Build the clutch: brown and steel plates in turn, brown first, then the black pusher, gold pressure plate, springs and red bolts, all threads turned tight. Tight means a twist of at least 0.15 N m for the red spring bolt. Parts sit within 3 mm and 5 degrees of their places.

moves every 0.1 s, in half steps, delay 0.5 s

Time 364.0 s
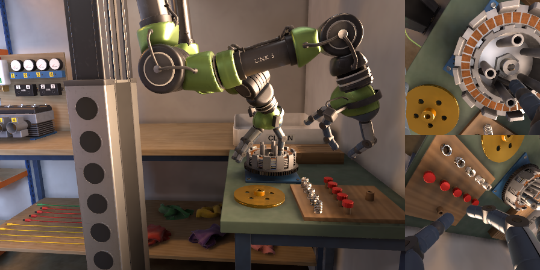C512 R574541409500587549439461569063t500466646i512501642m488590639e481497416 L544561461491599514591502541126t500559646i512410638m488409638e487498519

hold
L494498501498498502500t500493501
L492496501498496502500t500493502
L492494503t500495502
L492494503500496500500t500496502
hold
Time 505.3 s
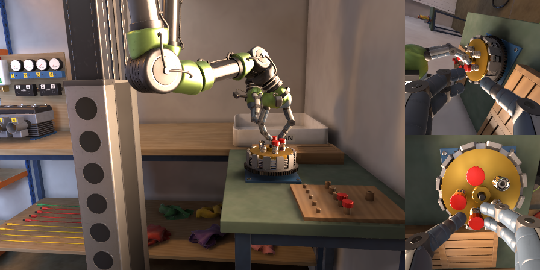C512 R556550477499600500400499507020t500483645i512519646m488521647e472498423 L549539508498548412486587548020t500519646i512482646m488482647e470498526

hold
R479500507
R461500509
R466500490
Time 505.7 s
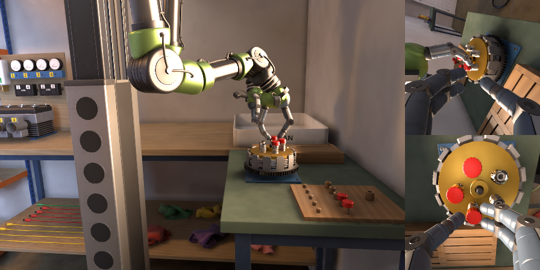C512 R556550479499600500400499507020t500481645i512519646m488518647e473498424 L550539508498548412486587548020t500519646i512482646m488482647e470498526

R488500467
R521502461t500510498
R545502476t500511497
R552500509
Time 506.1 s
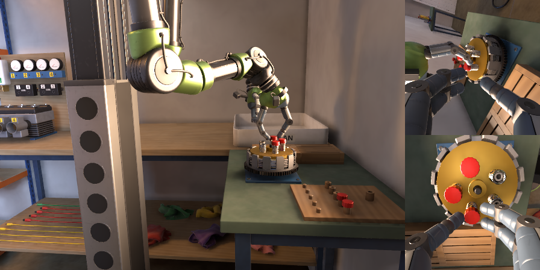C512 R554550479500600500400500507022t500479646i512519646m488518647e472498424 L550539508498548412486587548020t500519646i512482646m488482647e470498526

R539500535t500501500
R508500549t500499500
R478498547t500498501m500487497
R453498528t500498501i500496500m500487497
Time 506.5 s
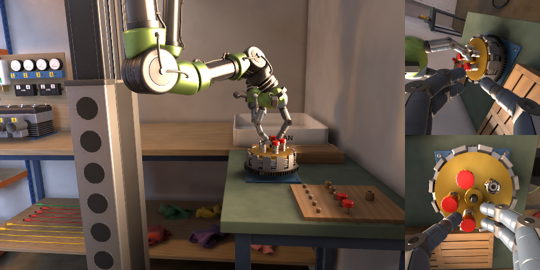C512 R554550475500600500400499507022t500479646i512519646m488518647e470498421 L549539508498548412486587548020t500519646i512482646m488482647e470498526

R445498497i500492499m500495499
R461500465t500499500m500501500
R489498447i500499500
R521502447t500507498
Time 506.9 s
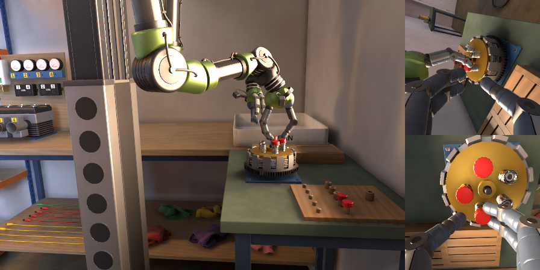C512 R558550479499600500400499507025t500483645i512525647m488524648e475498426 L549539508498548412486587548020t500519646i512482646m488482647e470498526

R544502468t500510497
R551500507
R539498535t500501500
R507500552t500499501m500492499
